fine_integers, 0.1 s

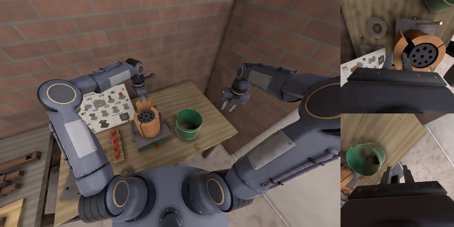R 426 -344 1104, 0 0 -100, -37 -93 0, 32. L 565 136 1064, 1 0 -100, -93 -36 -1, 25. Base. Camera 46 -4 1592, 60 -4 -80, -6 -100 0
42646,-34361,110448,-30853,5882,8,3159,56521,13600,106373,-25897,17734,-113,2460,0,0,0

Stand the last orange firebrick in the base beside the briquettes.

42638,-34398,110414,-30850,5882,8,3159,53976,14470,105424,-26045,17628,38,0,-3,5,-1
